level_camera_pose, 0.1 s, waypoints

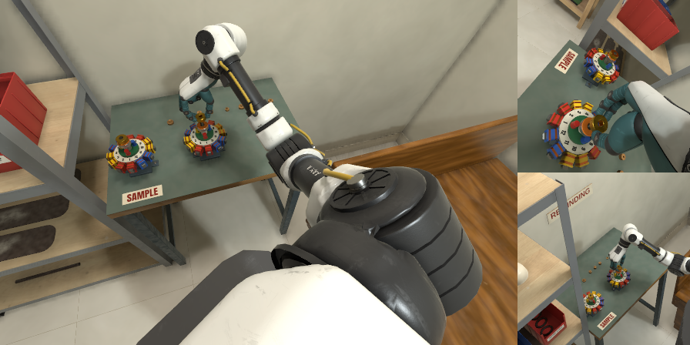R -165 486 522, 0 100 1, -98 0 -21, 22, tips 15 27 124, 24 64 125, 7 64 125, -10 43 56, -22 41 51. Base. Head -45 55. Camera 1456, 1 83 55, 100 -2 0
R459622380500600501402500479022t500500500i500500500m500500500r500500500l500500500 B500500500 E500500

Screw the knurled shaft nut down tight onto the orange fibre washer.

R459622380500600500402500478007t501517495i499492498m500491496r500499500 B501500500 E502500
